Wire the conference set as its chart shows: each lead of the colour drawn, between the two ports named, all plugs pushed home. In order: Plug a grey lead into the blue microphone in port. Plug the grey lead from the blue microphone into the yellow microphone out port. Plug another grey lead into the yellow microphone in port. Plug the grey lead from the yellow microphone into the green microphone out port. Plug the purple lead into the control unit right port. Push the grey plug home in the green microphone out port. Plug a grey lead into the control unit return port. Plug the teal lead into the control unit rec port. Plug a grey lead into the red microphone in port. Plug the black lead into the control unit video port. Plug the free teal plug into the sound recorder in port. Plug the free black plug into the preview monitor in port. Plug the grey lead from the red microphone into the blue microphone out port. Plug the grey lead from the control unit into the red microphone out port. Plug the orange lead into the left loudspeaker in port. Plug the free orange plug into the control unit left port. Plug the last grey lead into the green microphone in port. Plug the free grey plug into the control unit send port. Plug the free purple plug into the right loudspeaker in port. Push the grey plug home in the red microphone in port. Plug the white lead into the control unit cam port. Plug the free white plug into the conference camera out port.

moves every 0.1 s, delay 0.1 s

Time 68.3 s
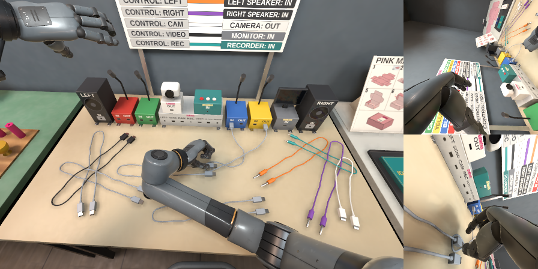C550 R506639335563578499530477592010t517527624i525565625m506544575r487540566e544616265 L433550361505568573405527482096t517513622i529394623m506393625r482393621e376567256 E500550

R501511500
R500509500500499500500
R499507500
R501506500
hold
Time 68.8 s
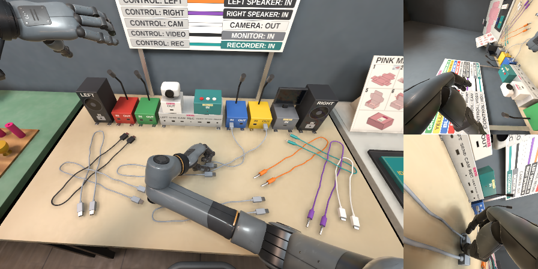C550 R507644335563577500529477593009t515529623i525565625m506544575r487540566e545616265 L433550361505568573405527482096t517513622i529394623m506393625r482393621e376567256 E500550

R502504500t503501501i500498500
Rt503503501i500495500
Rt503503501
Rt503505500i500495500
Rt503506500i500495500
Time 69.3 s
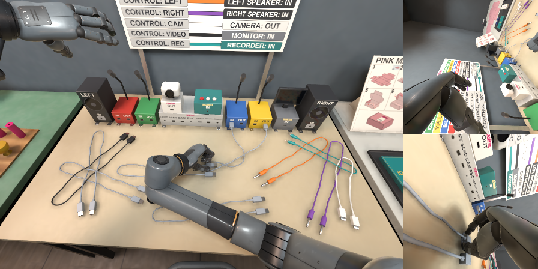C550 R506644335563578500529477593005t514531624i525561625m506544575r487540566e545616265 L433550361505568573405527482096t517513622i529394623m506393625r482393621e376567256 E500550

Rt503504500i500499500
Rt504512497i499489496m500500499r500500499
Rt505523492i498479491m500500497r500500497
Rt506530488i498472486
Rm500500497r500500497
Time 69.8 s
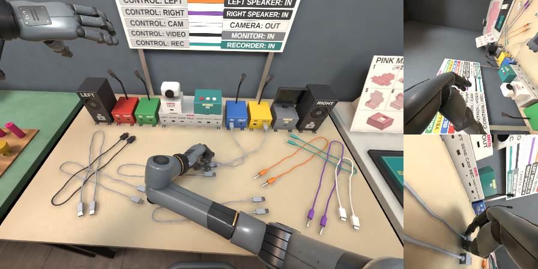C550 R506644335563578500529477593000t513534623i524558625m506544573r487540564e545616265 L433550361505568573405527482096t517513622i529394623m506393625r482393621e376567256 E500550

Rm500500497r500500497
Ri498474487m500500497r500500497
Rm500500497r500500497
R502501500
R502492500499500500500m500500497r500501497
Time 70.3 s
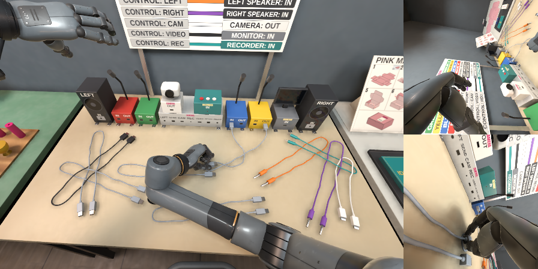C550 R506644335563578500529476593000t510536623i524557625m506544569r487540560e545616265 L433550361505568573405527482096t517513622i529394623m506393625r482393621e376567256 E500550

R503481500500499500500
R503468500501498500500m500500497
R505461501502496500500m500500497r500501499e503500500
R513459506504492500500e514501499
R524461512505488500500
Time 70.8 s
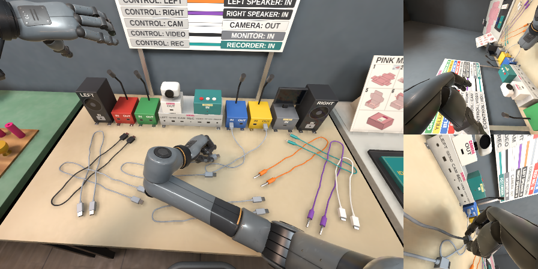C550 R508630336562578505524475594000t510536623i524557625m506544564r487541557e547616265 L433550361505568573405527482096t517513622i529394623m506393625r482393621e376567256 E500550

R532469515506485500500m500501499r500501499
R536478517507484501500
R534486516507483501500
R530491514506483501500
R526495513506483501500
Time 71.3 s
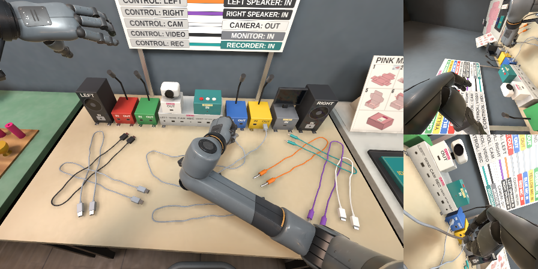C550 R525617345555577531496465594000t510536623i524557625m506545563r486543556e569616263 L433550361505568573405527482096t517513622i529394623m506393625r482393621e376567255 E500550

R525498512505483501500e550487484
R523501510503482502500
R521503510503482502500
R519505509502482501500
R518507509501482500500
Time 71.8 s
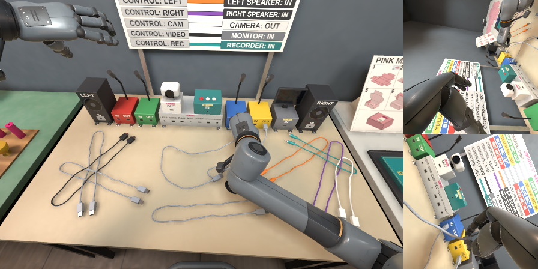C550 R537617352539576552468459585000t510536623i524557625m506545563r486543556e594609253 L433550361505568573405527482096t517513622i529394623m506393625r482393621e376567255 E500550

R518508509500481499500
R517509509499481498500
R516509509498482498500
R515510508498483497500
R514510508498482496500
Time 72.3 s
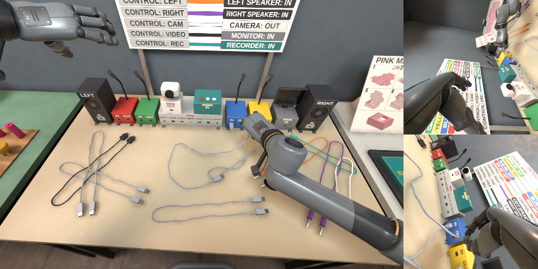C550 R546622357521576561440462570000t509536623i524557625m506545563r486543556e612595247 L433550361505568573405527482096t517513622i529394623m506393625r482393621e376567255 E500550

R513510508498482496500
R514510508498483495500
R514511509498483494500
R513513511498483494500
R513515513498484494500
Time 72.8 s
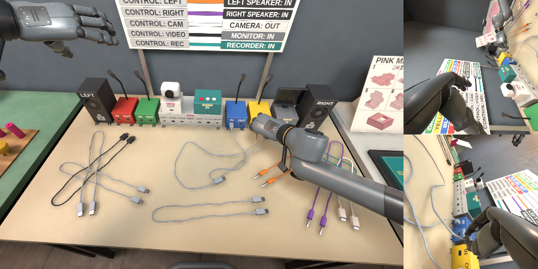C550 R553627362509577563417471547000t509536622i524557625m506545563r486543556e621578250 L433550361505568573405527482096t517513622i529394623m506393625r482393621e376567255 E500550

R511518515499488495500
R507520516499492497500
R503518514
R501513511500499499500
R500509507
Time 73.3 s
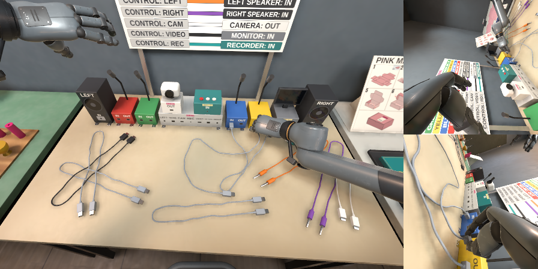C550 R558637370503578563409477534000t509536622i524557625m506545563r486543556e620572261 L433550361505568573405527482096t517513622i529394623m506393625r482393621e376567255 E500550

R500505504500500500500
hold
R500501500
hold
hold
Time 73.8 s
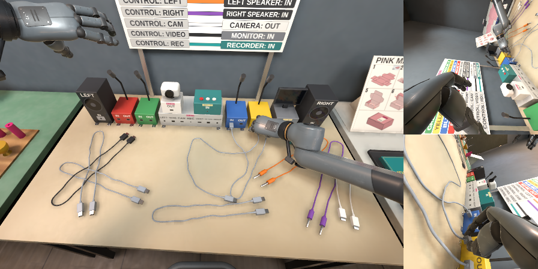C550 R558639371504578563408477533000t509536622i524557625m506545563r486543556e619573263 L433550361505568573405527482096t517513622i529394623m506393625r482393621e376567255 E500550

hold
R501500500499505504500
R501500500498510509500
R502500500499511510500
R503500500499511510500
R503501500499511510500
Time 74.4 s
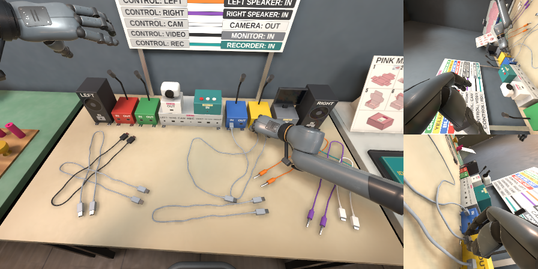C550 R558639371502579561416469544000t509536622i524557625m506545563r486543556e618580258 L433550361505568573405527482096t517513622i529394623m506393625r482393621e376567255 E500550

R502501499500510509500
R502501499500507506500
hold
R500500500501501500500
hold
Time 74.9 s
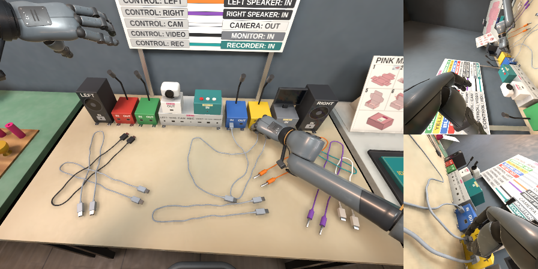C550 R559640371500580560427459555000t509536622i524557625m506545563r486543556e614590252 L433550361505568573405527482096t517513622i529394623m506393625r482393621e376567256 E500550

hold
hold
hold
R498500502499500501500
R497500503
R498500504
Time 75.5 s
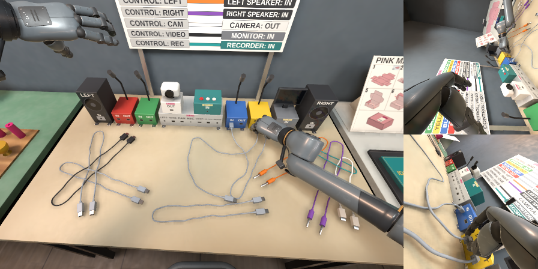C550 R558640371500580560428458555000t509536622i524557625m506545563r486543556e614591252 L433550361505568573405527482096t517513622i529394623m506393625r482393621e376567256 E500550

R499500504
R500500505
R500500505
R500500504
R500500503
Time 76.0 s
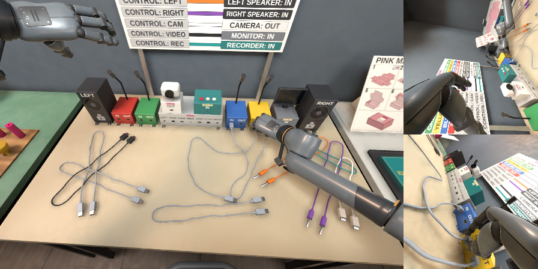C550 R558640374500580560428458556000t509536623i524557625m506545563r486543556e613591254 L433550361505568573405527482096t517513622i529394623m506393625r482393621e376567256 E500550

hold
R501501503
hold
hold
hold
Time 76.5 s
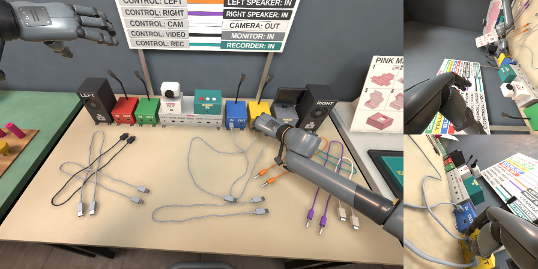C550 R558640374500580560428458555000t509536623i524557624m506545563r486543556e613591255 L433550361505568573405527482096t517513622i529394623m506393625r482393621e376567256 E500550

hold
R500500500t512529487i498472485
Rt512531487i497471484
R499501502t512531486
R500501505501500501500
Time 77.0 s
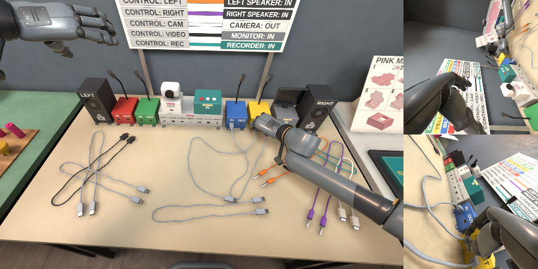C550 R558640374500580560428458556000t509536622i524557624m506545563r486543556e613591255 L433550361505568573405527482096t517513622i529394623m506393625r482393621e376567255 E500550

R500501506
R501502507502500500500
R501503509
R501503510
R501503512
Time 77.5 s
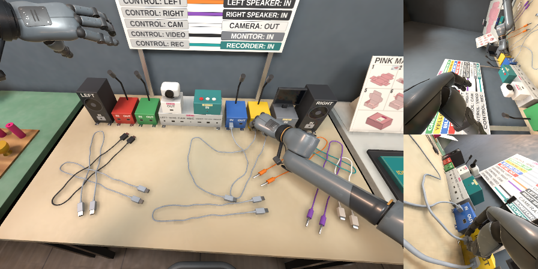C550 R557640376499579562428457555000t509535623i524556624m506545563r486543556e611593256 L433549362505568573405527482096t517513622i529394623m506393625r482393621e376567256 E500550

R501503513
R501504512 L499502504
hold
R502504510
R502504509
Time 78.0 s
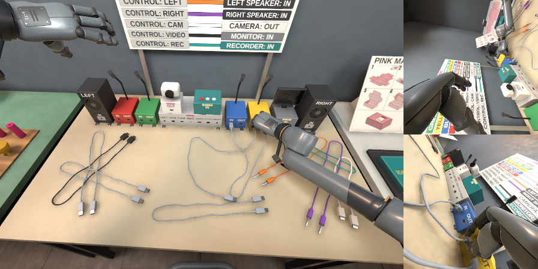C550 R557640378499579562428457554000t508534623i524553623m506545563r486543556e611593258 L433549362505568573405527482096t517513622i529394623m506393625r482393621e376568257 E500550

R502502504
R502500500 L501502504
R501499498
R501499497 L501500501
hold
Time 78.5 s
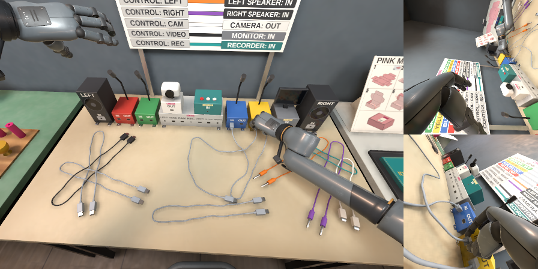C550 R558640376500579562428457555000t508534622i524554624m506545563r486543556e611592255 L433550361505568573405527482096t517513622i529394623m506393625r482393621e376567255 E500550

R501500498
Rt513532486 L501500500
hold
hold
L500499499
Lm500507500r500502500
